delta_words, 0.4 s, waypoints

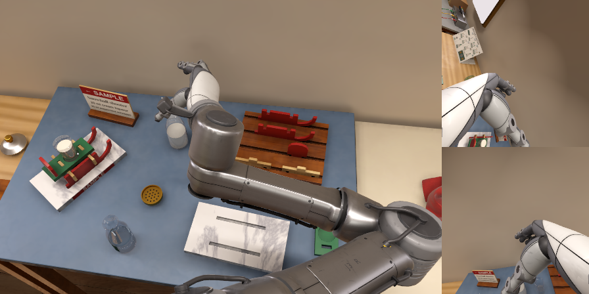R -130 605 542, -66 61 43, 44 -16 89, 104, tips 9 -10 133, 25 112 135, 6 113 135, -11 113 131. L -683 342 453, 73 17 66, 67 -35 -65, 104, tips 9 10 133, 25 -112 135, 6 -113 135, -11 -113 131. Camera 996, -4 83 55, 100 5 0

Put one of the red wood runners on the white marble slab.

R left 9 down 35 near 9 tipnear 9 cw 3 tipleft 2i500500500m500500500r500500500 L right 0 tipaway 0
